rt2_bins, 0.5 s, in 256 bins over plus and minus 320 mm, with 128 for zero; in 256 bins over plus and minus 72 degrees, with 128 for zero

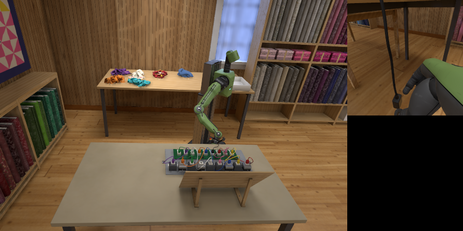R 318 -644 649, 49 -29 -82, -52 -86 0, 18, tips 15 24 124, 15 70 125, 6 43 74, -10 40 66. Base. Camera 814 -1995 1801, -50 73 -47, 80 59 6

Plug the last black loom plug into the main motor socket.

0 131 126 128 128 128 128 222 128 130 128 128 126 128 128 128 128 128 128 128 128 128 128
